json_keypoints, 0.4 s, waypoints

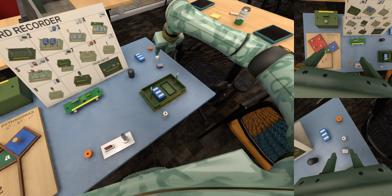R 638 -200 112, 44 4 -90, 9 -100 0, 42. L 368 330 363, 33 5 -94, 14 -99 0, 110. Base. Camera 173 -16 468, 53 -12 -84, -23 -97 0
{"right": {"points": [585.6, -205.0, 219.8, 635.3, -169.5, 111.9, 640.7, -231.5, 112.0]}, "left": {"points": [328.1, 323.7, 476.2, 377.6, 265.5, 363.1, 358.9, 394.2, 363.5]}, "base": [0.0, 0.0, 0.000]}

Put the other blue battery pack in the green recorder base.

{"right": {"points": [634.4, -162.1, 246.5, 678.5, -120.1, 138.5, 692.4, -180.7, 138.5]}, "left": {"points": [328.1, 324.1, 475.9, 377.7, 265.9, 362.9, 358.9, 394.6, 363.2]}, "base": [0.0, 0.1, 0.000]}
